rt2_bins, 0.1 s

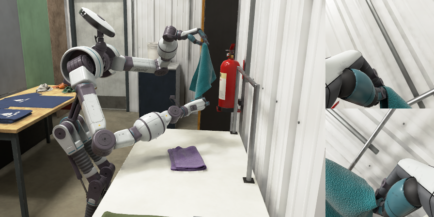R 759 3 1073, 29 96 -1, 93 -28 24, 0, tips 22 48 153, 31 64 155, 6 61 153. L 758 122 1413, 71 -19 -68, -69 2 -72, 0, tips 30 -58 152, 30 -74 158, 7 -53 149. Base. Camera 756 -1805 1502, -13 96 -26, 99 14 0

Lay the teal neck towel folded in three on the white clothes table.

0 128 123 133 126 122 126 255 128 128 128 128 128 128 128 128 128 128 133 126 128 128 128 255 128 128 128 128 128 128 128 128 128 128 128 128
